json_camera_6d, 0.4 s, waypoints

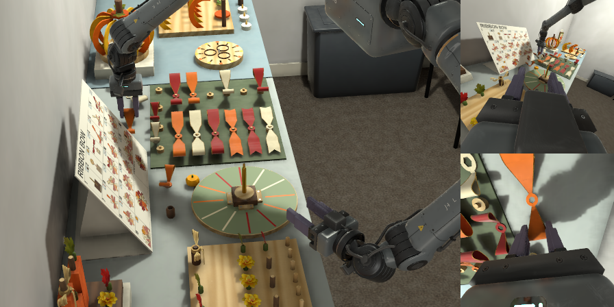R -311 -127 2219, 1 80 60, -100 7 -6, 34. L 155 122 1554, -62 -46 63, 78 -38 50, 49. Base. Camera 1255, -2 -80 -60
{"right": {"position": [-0.311, -0.127, 2.219], "rotation": [0.089, 0.592, -0.801, -0.996, 0.065, -0.063], "gripper": 0.034}, "left": {"position": [0.155, 0.122, 1.554], "rotation": [-0.015, -0.805, -0.593, 0.781, -0.380, 0.496], "gripper": 0.049}, "base": [0.000, 0.000, 0.000]}

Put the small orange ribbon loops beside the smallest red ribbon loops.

{"right": {"position": [-0.311, -0.127, 2.219], "rotation": [0.090, 0.589, -0.803, -0.996, 0.067, -0.063], "gripper": 0.046}, "left": {"position": [0.155, 0.122, 1.554], "rotation": [-0.015, -0.804, -0.594, 0.782, -0.379, 0.494], "gripper": 0.049}, "base": [0.000, 0.000, 0.000]}
